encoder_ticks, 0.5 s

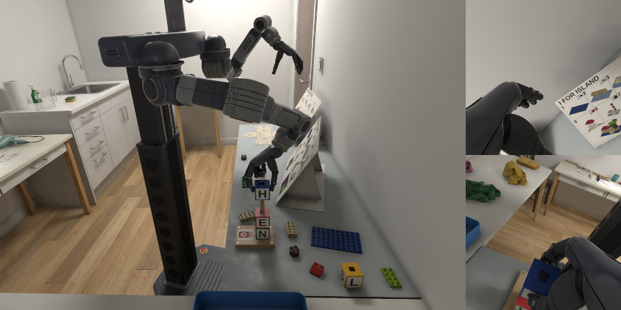R joints 20 87 -115 84 107 -102 -124, 364 -182 213, 8 -34 -94, -97 -23 0, 42, tips 15 19 124, 23 76 125, 6 77 125, -11 43 56, -22 42 51. L joints 93 80 -43 113 88 -101 13, 354 402 481, 0 0 -100, -100 0 0, 96, tips 15 12 123, 21 -106 124, 4 -106 125, -13 -107 122, -28 -104 102. Torso joints 679. Base. Camera 528 -925 688, -30 86 -42, 95 30 -6
2270,3037,736,3003,3270,886,643,42,15,19,124,23,76,125,6,77,125,-11,43,56,-22,42,51,3110,2956,1559,3329,3050,894,2196,96,15,12,123,21,-106,124,4,-106,125,-13,-107,122,-28,-104,102,679,0,0,2048

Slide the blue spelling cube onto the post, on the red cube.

2254,2976,704,2958,3223,921,625,27,17,44,118,23,63,122,6,65,122,-11,43,56,-22,41,52,3110,2955,1558,3329,3049,895,2196,96,15,12,123,21,-106,124,4,-106,125,-13,-107,122,-28,-104,102,679,0,0,2048
